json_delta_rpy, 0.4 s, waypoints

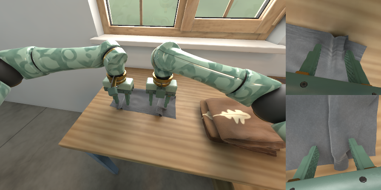R 567 6 809, 0 -1 -100, 3 -100 1, 55. L 548 171 808, 0 0 -100, -1 100 0, 44. Base. Head 12 43. Camera 269 17 1133, 72 15 -68, 20 -98 0

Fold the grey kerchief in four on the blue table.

{"right": {"position": {"x": 0.5, "y": 0.6, "z": -7.0}, "rotation": {"roll": 0.1, "pitch": -0.1, "yaw": 0.0}}, "left": {"position": {"x": 0.9, "y": -0.1, "z": -5.5}, "rotation": {"roll": -0.1, "pitch": -0.2, "yaw": 0.0}}}
